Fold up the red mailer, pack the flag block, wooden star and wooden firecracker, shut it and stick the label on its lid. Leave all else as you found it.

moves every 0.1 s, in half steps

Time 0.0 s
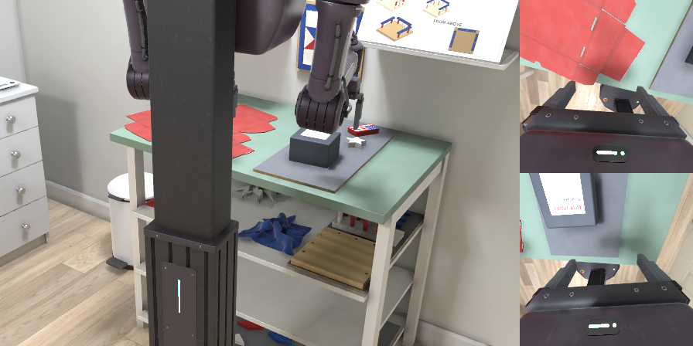C525 R552641634500600500593500462110e532601548 L470651671500600500593500462110e439601588

R500498498 L500498498
B500502499
B500506498
B499512496
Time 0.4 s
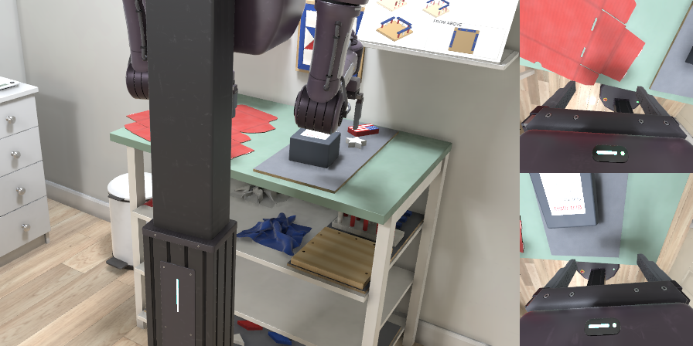C525 R551641634500600500592500462110e531601548 L469650672500600500592500462110e438601589

B498518493
B498524490
B498529489
B497534487
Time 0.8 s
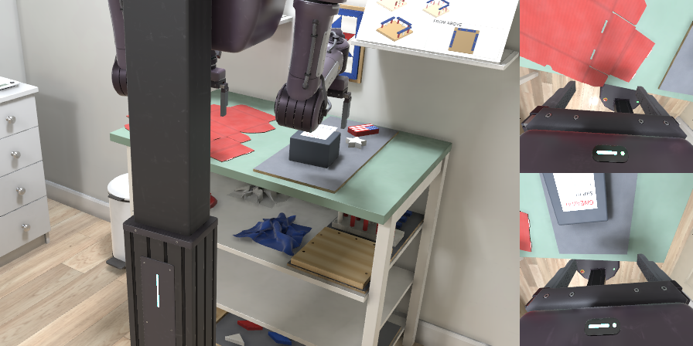C525 R542641636500600500591500459110e521601550 L462650676500600500591500459110e430601593

B497539485
B497544483
B497548481
B497551480
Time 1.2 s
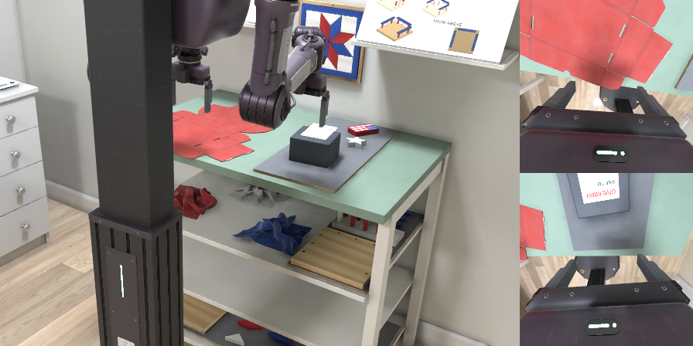C525 R528641638500600500589500454110e503601554 L450650683500600500589500454110e414601601

L496500500 B496555479
B496558478
B496560477
B496562476
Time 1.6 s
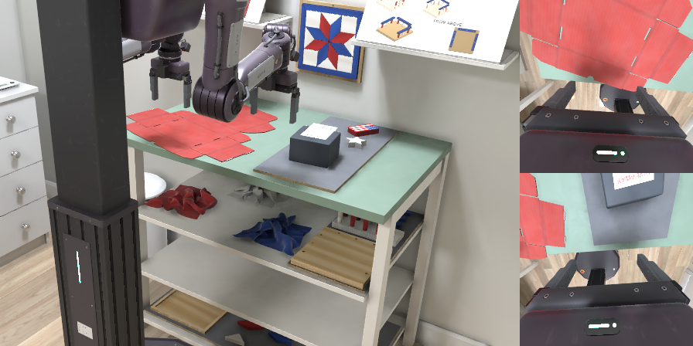C525 R509641643500600500585500448110e479601560 L434650693500600500585500448110e393601614

B496563475
B496564475
B496564475
B496564475
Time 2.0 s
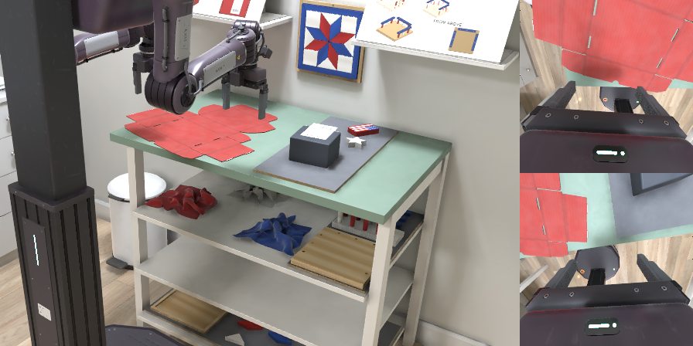C525 R489641650500600500581500441110e453601570 L418651706500600500581500441110e372601630

R498500498 B496563476
B496562476
B496560477
B496557478
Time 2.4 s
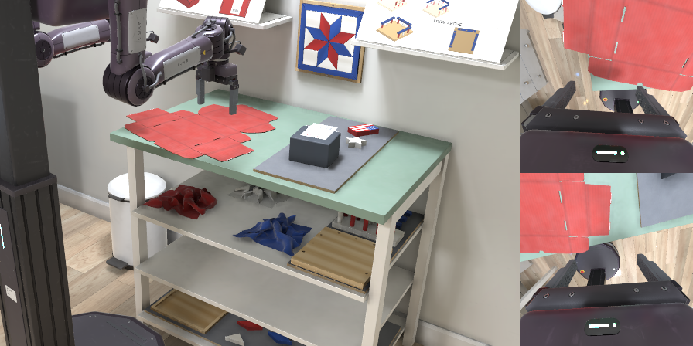C525 R470641659500600500577500436110e428601581 L404651719500600500577500436110e352601647

B496554479
B497551480
B497547482
B497543483
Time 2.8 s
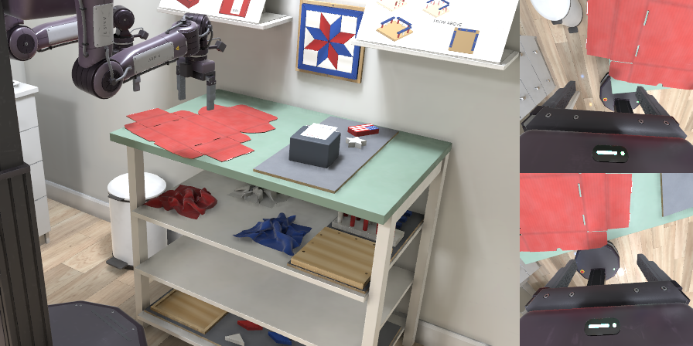C525 R456641666500600500573500431110e409601591 L393651731500600500573500431110e336601662

B497538485
B497533487
B498528489
B498523491
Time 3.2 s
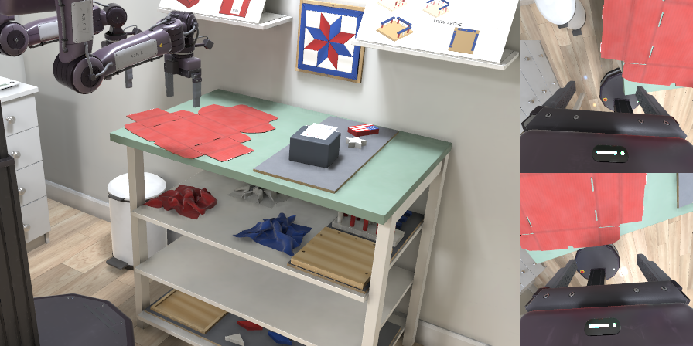C525 R447641671500600500570500428110e396601599 L387651738500600500570500428110e327601673

B499517494
B499511496
hold
hold
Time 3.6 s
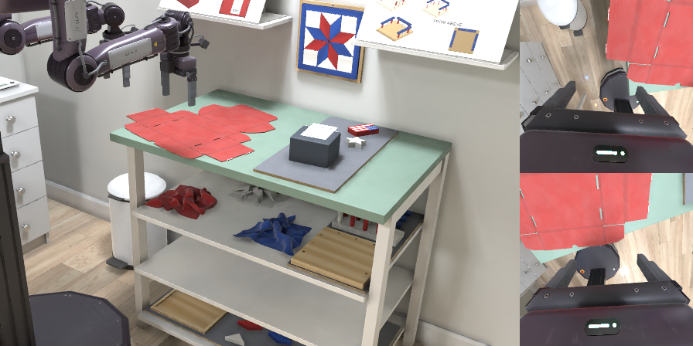C525 R444641673500600500569500428110e392601602 L385651741500600500569500428110e323601677

hold
hold
hold
hold
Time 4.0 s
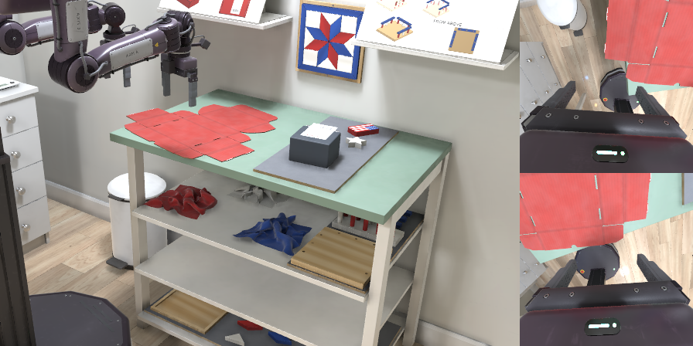C525 R445641673500600500569500428110e392601602 L385650740500600500569500428110e323601676

L498498500
L504494500502502498500
L518488504504508497500
L533480508509514495500
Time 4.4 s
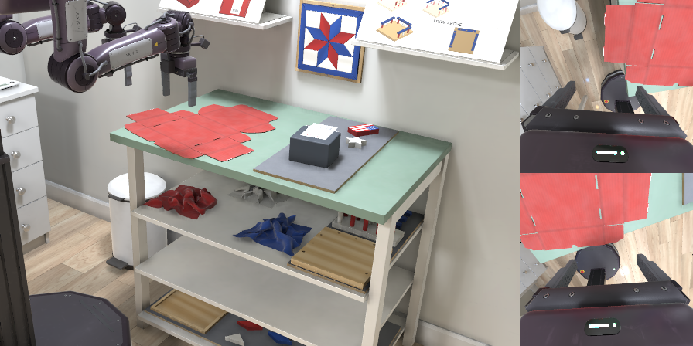C525 R445641673500600500569500428110e392601602 L388649741502600502566500425110e324601677

L547470512513520491500
L561458515518528488500
L573448513522534486500
L586440508526542487500
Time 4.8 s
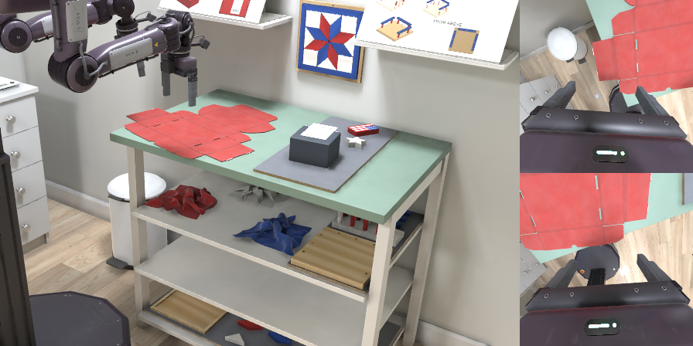C525 R445641673500600500569500428110e392601602 L403639744512598515547507412110e325601683

L593432501528548485500
L597424494530554483500
L601422480534558486500
L599422466536564488500e520480569
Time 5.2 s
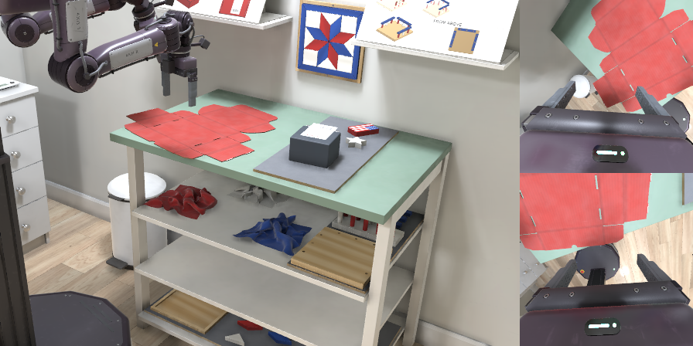C525 R445641673500600500569500428110e392601602 L425623741532590529508528404110e328599695

L590426452537570490500e522476569
L580434439537574494500e520474569
L565448427538576499500e516468570
L546466421540578505500e514460572
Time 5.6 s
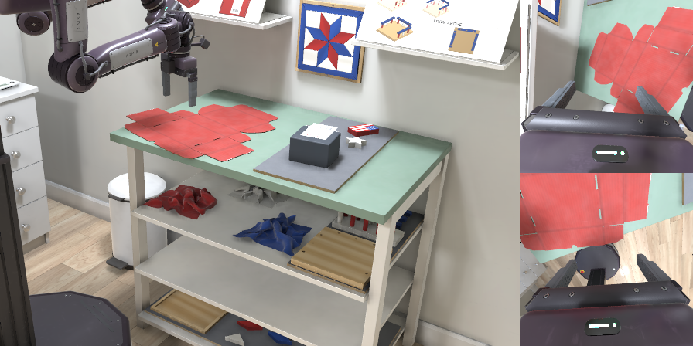C525 R445641673500600500569500428110e392601602 L442610727552580530459554426110e332593710

L524488420539580513500e512456572
L501508426538580519500e510450572
L480524435536578522500e506444571
L468526448531574524500e510434568
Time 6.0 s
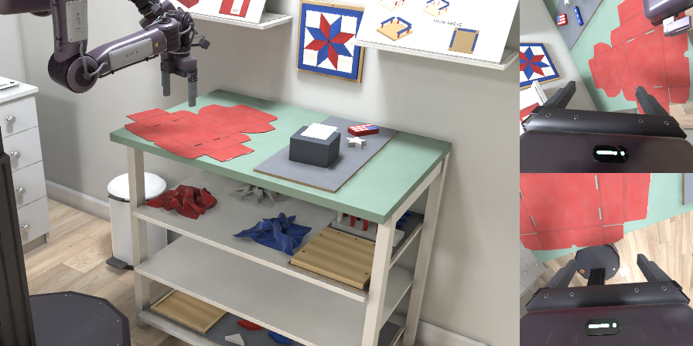C525 R445641673500600500569500428110e392601602 L441613712556581520421559481110e334582726

L471514460528566521500e514426566
L478500469520558517500e517422560
L481492476514552514500e516418554
L476490483512546514500e512416548
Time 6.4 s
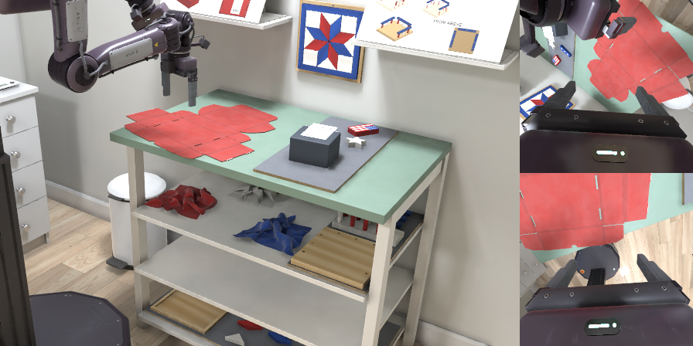C525 R445641673500600500569500428110e392601601 L436613706552585510416548526110e337565739

L467496492510542515500e507416541
L457500503510540517500e502414536
L450502514508534519500e496418530
L445502520508530521500e493424523
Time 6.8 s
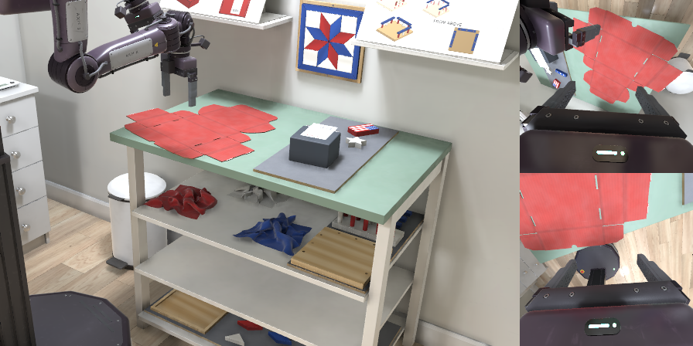C525 R445641673500600500569500428110e392601602 L426614708542591503422534552110e337547748

L441502525505526523500e490424519
L438500529503522523500e486428514
L438496531502518520500e483430510
L438494531502514520500e483438508
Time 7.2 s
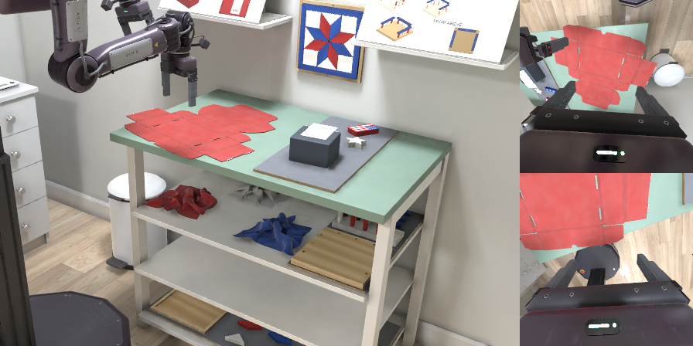C525 R445641673500600500569500428110e392601601 L413614715527596500427520565110e333530751

L438492529500512520500e481448504
L443492525498510518500e480450502
L447492522498508516500e482452500
L451490518496506514500e480460500
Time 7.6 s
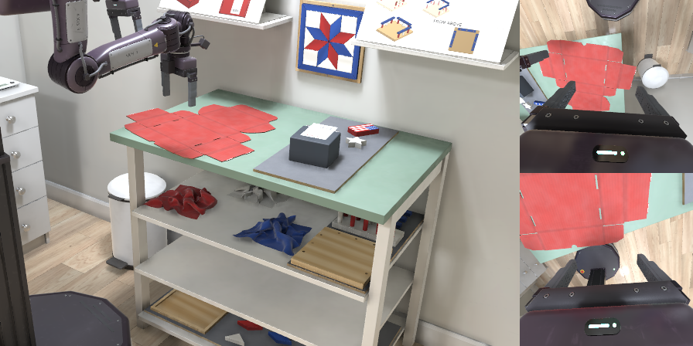C525 R445641673500600500569500428110e391602602 L400612721515599497430512570110e328519752

L458488517497504512500e484468498
L464490514497502510500e488474497
L471492509497502508500e490478497
L477492505497502506500e492484497
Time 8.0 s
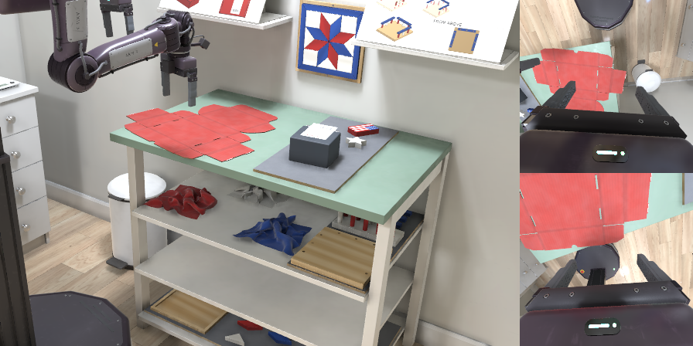C525 R445641673500600500569500428110e392601602 L393610725508600495431510571110e324513751

L484492502498500504500e494486497
L488496501500500504500
hold
hold
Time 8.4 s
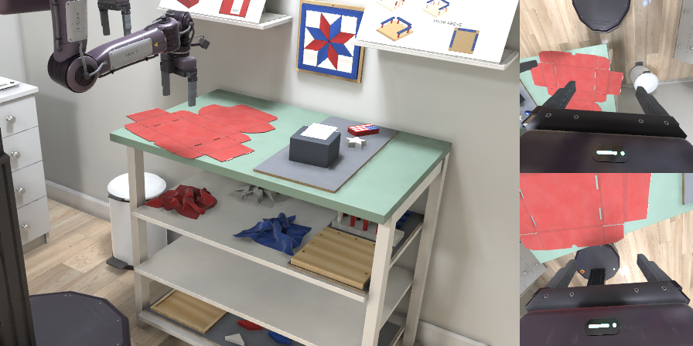C525 R445641673500600500569500428110e392601602 L391610725506600494431509571110e323511751

hold
hold
L498498496
L499496494
hold
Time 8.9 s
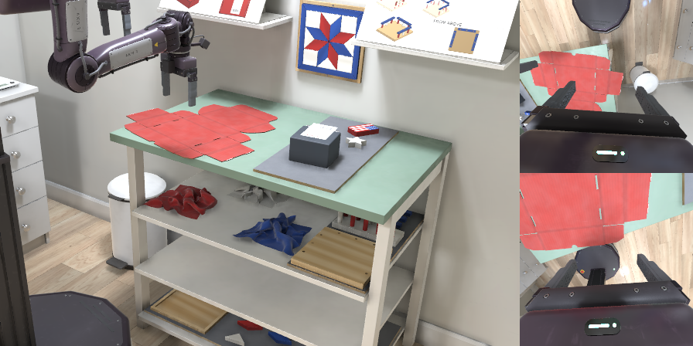C525 R445641673500600500569500428110e392601602 L391609725506600494431508571110e323511751

hold
hold
R500498500
R503496506502498496500
R506494517507494493500
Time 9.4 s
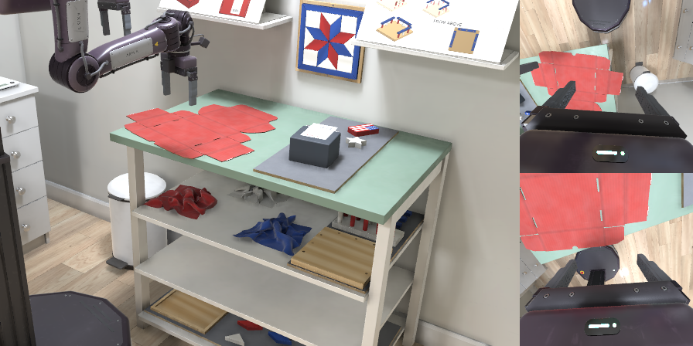C525 R445641674502600501570500429110e392601602 L391609725506600494431508571110e323510751

R511492527509490489500
R516486538512488485500
R516482550516484484500
R513480562520480480500
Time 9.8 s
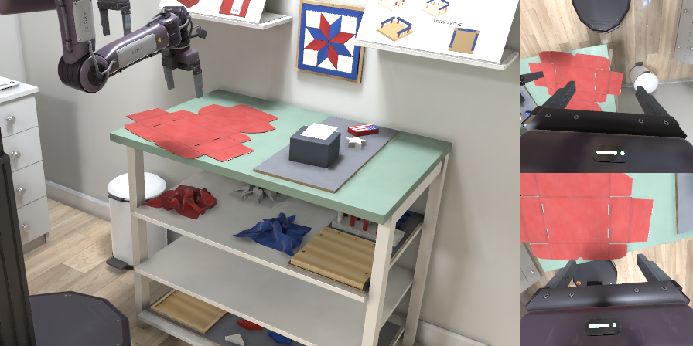C525 R449638684513598512577498437110e398601601 L391609725506600494431508571110e323510751

R508476569523474479500
R501474573525470479500
R493474576527466479500e557492497
R481478576526462481500e565488496
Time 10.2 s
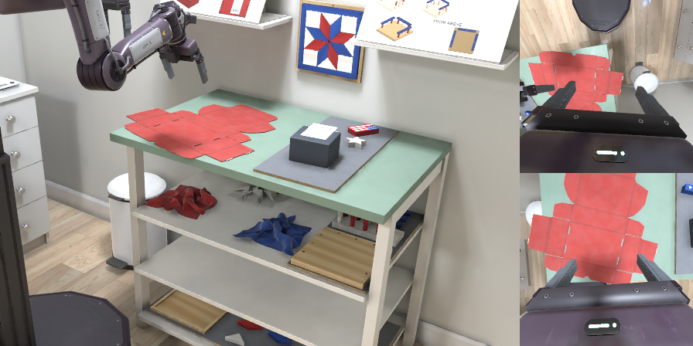C525 R448633702523591534590494456110e409600599 L391609725506600494431508571110e323510751

R465484570526458485500e567484494
R452490561524452489500e569480492
R440496547521448490500e574474491
R432504532517442494500e580466491
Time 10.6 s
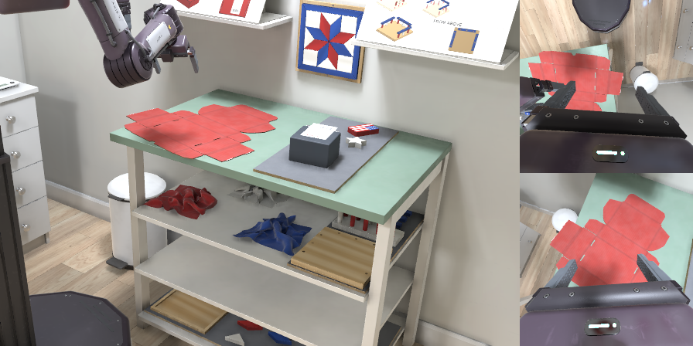C525 R437631715514582556599489491110e425596597 L391610725506600494431508571110e323510751

R426508513513434493500e583458496
R428506495507430491500e586450502
R439498487504428486500e583442512
R454484484502430482500e576438521
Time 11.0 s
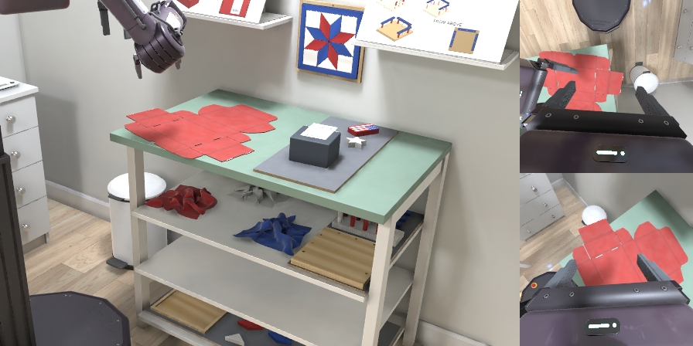C525 R423632714490579560589480541110e443585596 L391609725506600494431508571110e323510751

R466474484503432476500e567436526
R476468485504432470500e561434527
R486466482504434466500e555430529
R495470477504436466500e549426526
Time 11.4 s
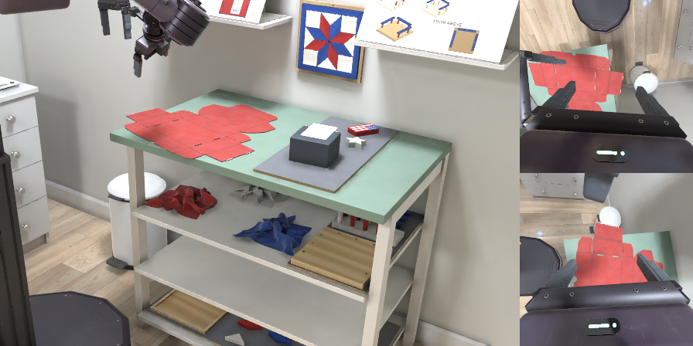C525 R419625711480582554551461577110e457570601 L391609725506600494431508571110e323510751

R502474468502440468500e544426521
R513480461498444468500e538426519
R522484454496446469500e533424514
R530486451493448471500e529422508
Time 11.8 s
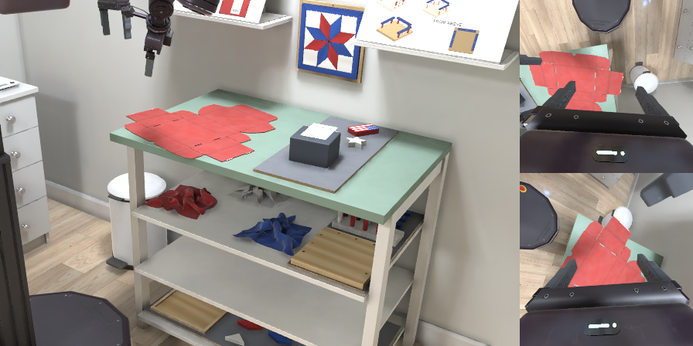C525 R422622702479588544503456590110e466554604 L391609725506600494431508571110e323510751

R534486448491452473500e524426505
R539486444489458476500e518430502
R541486442488460478500e515430496
R543484443488464480500e511432493
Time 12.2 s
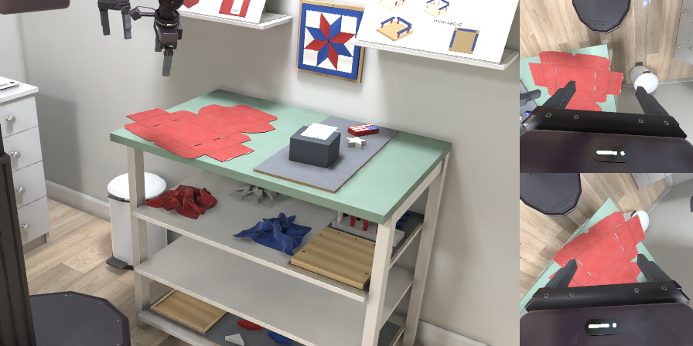C525 R431619690484594530466466588110e470537603 L391609725506600494431508571110e323510751

R543484443488468482500e507438491
R543484445488472484500e505442493
R541482446488474486500e501448490
R538482448487478488500e499452490 L498500498
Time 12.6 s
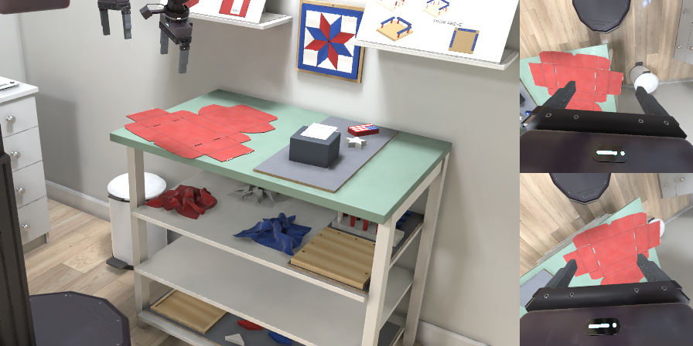C525 R441615678490598519445479581110e471524600 L391609725506600494431508571110e323510751

R534482452489482493500e497456488
R528482455491484493500e498464486
R525484461491486495500e497470490
R520486468493488495500e497476494
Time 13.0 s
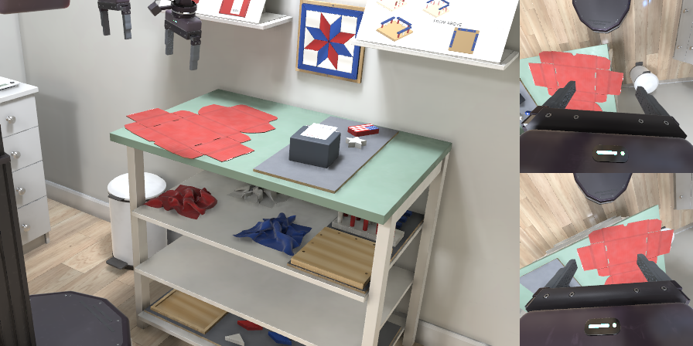C525 R447612669492599510435487575110e471516596 L391610725506600494431508571110e323510751

R515488472494490497500e494478497
R513488475494494497500e496480498
R508492483496496498500e498488500
R503494488498496500500
